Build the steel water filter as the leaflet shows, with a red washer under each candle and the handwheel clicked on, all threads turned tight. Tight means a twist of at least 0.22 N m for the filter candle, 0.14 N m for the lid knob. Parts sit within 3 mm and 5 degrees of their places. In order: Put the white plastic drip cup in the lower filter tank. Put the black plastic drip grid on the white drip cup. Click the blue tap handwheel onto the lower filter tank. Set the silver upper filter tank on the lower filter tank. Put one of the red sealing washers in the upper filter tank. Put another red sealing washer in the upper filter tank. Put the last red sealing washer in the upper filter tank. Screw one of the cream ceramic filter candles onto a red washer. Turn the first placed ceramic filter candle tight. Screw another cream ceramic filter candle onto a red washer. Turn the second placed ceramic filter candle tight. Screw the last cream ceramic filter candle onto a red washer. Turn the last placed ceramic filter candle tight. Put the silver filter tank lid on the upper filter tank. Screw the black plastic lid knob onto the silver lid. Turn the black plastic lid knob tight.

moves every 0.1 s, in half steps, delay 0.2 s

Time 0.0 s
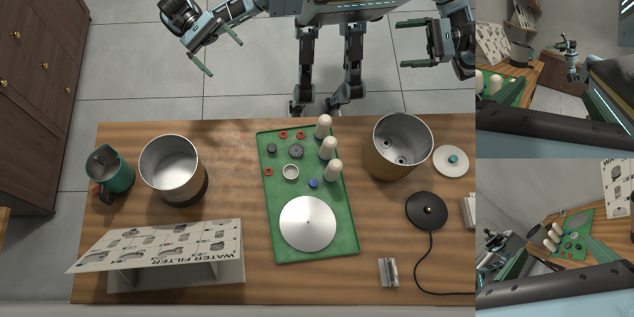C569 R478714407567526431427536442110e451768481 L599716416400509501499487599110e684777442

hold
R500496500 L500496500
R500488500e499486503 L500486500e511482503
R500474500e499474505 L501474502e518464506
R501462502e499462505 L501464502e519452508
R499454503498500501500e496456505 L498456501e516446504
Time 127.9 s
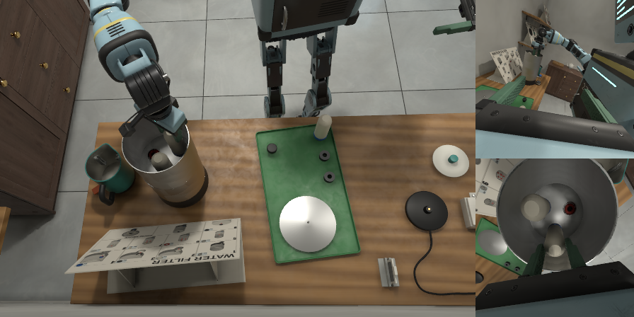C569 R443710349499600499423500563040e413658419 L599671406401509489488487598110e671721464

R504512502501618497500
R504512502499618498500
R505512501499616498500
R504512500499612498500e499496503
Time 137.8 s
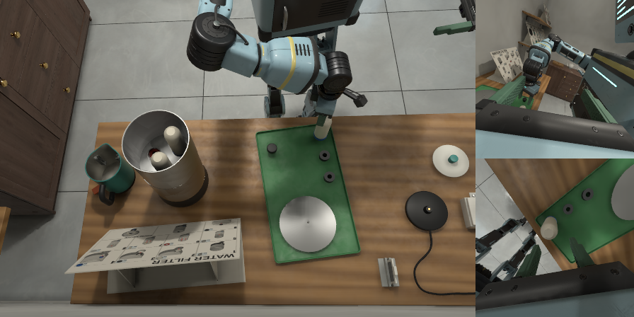C569 R548746377500600499477499403057e476665382 L599671406401509489488487598110e671720464

hold
hold
R502500499
hold
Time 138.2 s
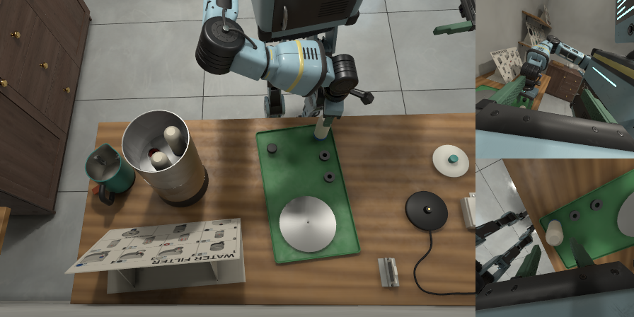C569 R551748378500600501488501401057e479667382 L599671406401509489488487598110e671720464

R500500500
hold
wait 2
R501522502500498500500
R503544501e511518498
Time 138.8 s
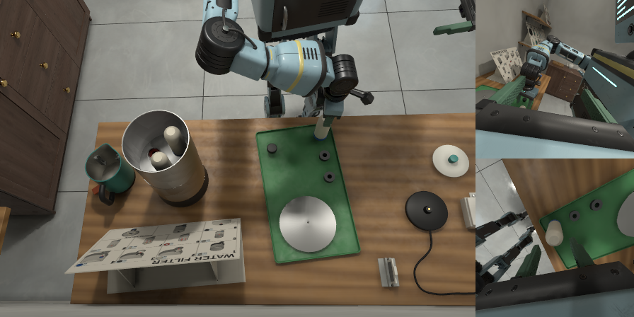C569 R551748378500600500488500401057e479667382 L599671406401509489488487598110e671720464

R503552501
R502540499497500499500
R498524501
R500508500
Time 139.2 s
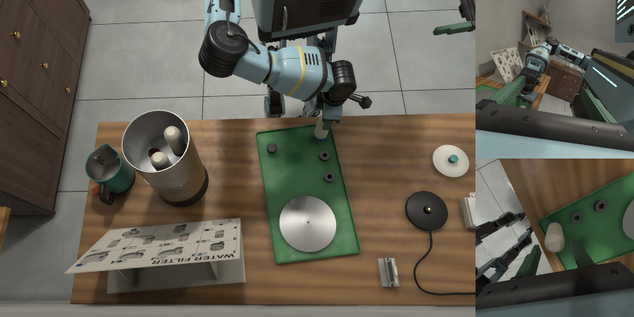C569 R551755378500600500489500401057e481670381 L599671406401509489488487598110e671720464

hold
R500500500500500500460
R500500500500500500460
R500500500500500500460
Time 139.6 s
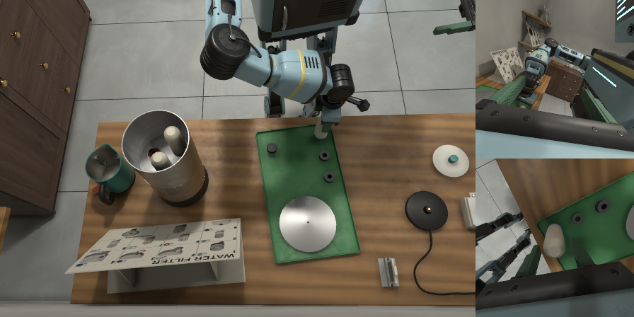C569 R551759378500600499489499401057e482672381 L599671406401509489488487598110e671720464

R500500500500500500490
R500500500500500500490
R500500500500500500490
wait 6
R497472499
R492442495497496502500
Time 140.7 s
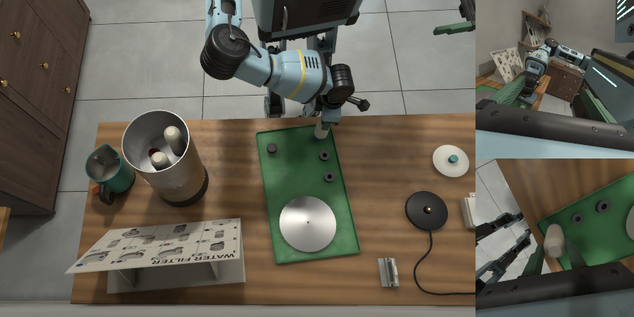C569 R551759378500600499489499401042e482672381 L599671406401509489488487598110e671720464

R471418480486484504500
R447410466474474507500
R429404456465466512500
R421404454464462517500e439416527
